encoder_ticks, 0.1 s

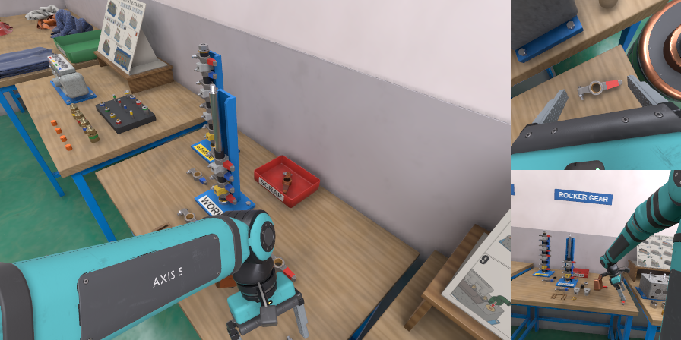R joints -18 -1 125 -29 72 -51, 540 49 52, -6 -51 -86, -99 13 -1, 110. Base. Camera 406 -83 633, 43 63 -65, 82 -57 0
1840,2037,3469,1716,2870,1464,110,0,0,2048

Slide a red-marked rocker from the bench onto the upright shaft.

1842,2039,3479,1714,2859,1469,110,0,0,2048
